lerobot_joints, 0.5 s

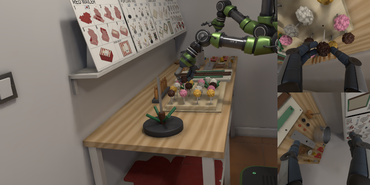R joints 37 -3 129 0 -107 0, 457 -506 308, 68 -52 -52, 41 -31 86, 126, tips 0 -75 146, 12 74 147, -12 74 147. L joints -6 -11 114 -22 -62 -115, 500 182 150, 30 -27 -91, 67 74 0, 31, tips 0 24 144, 12 -24 146, -12 -24 146. Torso joints 799. Base. Camera 191 1496 507, 38 -88 -29, -92 -36 -12
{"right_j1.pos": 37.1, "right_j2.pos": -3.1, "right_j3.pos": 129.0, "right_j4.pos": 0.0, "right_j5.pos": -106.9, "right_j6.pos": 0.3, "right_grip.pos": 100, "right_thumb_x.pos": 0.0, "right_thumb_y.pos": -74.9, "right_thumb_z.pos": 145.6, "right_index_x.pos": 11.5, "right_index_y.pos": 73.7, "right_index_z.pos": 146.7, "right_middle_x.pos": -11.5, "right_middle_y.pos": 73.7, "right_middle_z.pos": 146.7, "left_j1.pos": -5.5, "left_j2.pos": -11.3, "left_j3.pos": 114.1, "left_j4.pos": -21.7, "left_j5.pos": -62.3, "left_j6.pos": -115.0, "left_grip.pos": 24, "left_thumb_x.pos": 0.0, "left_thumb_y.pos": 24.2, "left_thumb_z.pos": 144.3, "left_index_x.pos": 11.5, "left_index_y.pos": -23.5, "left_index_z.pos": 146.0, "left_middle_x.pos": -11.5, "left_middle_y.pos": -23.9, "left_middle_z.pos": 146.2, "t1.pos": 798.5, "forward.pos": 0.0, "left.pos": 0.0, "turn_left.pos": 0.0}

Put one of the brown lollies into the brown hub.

{"right_j1.pos": 37.1, "right_j2.pos": -3.1, "right_j3.pos": 129.1, "right_j4.pos": 0.0, "right_j5.pos": -106.9, "right_j6.pos": 0.3, "right_grip.pos": 100, "right_thumb_x.pos": 0.0, "right_thumb_y.pos": -74.8, "right_thumb_z.pos": 145.6, "right_index_x.pos": 11.5, "right_index_y.pos": 73.6, "right_index_z.pos": 146.8, "right_middle_x.pos": -11.5, "right_middle_y.pos": 73.6, "right_middle_z.pos": 146.8, "left_j1.pos": -5.4, "left_j2.pos": 7.7, "left_j3.pos": 107.4, "left_j4.pos": -31.3, "left_j5.pos": -83.4, "left_j6.pos": -127.4, "left_grip.pos": 13, "left_thumb_x.pos": 0.0, "left_thumb_y.pos": 14.8, "left_thumb_z.pos": 141.5, "left_index_x.pos": 11.5, "left_index_y.pos": -15.9, "left_index_z.pos": 144.1, "left_middle_x.pos": -11.5, "left_middle_y.pos": -15.3, "left_middle_z.pos": 144.1, "t1.pos": 798.5, "forward.pos": 0.0, "left.pos": 0.0, "turn_left.pos": 0.0}
